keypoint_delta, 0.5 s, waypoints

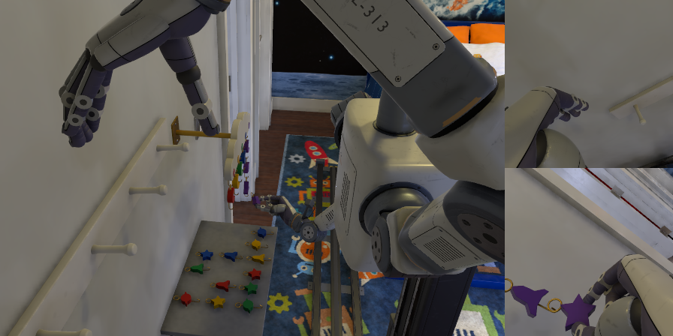R 25 970 1304, -99 -6 12, 12 0 99, 11, tips 15 28 124, 16 63 125, 7 45 63, -10 43 56, -22 42 51. L -100 199 395, 0 100 0, 100 0 -1, 96, tips 15 12 123, 21 -106 124, 4 -106 125, -13 -107 122, -28 -104 102. Base. Camera 1120, 0 53 85, 100 0 0

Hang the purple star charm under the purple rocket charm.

R478523504505474510502474488t501511498i502490497m500500500r500500500l501500501 L500500500 B500500500
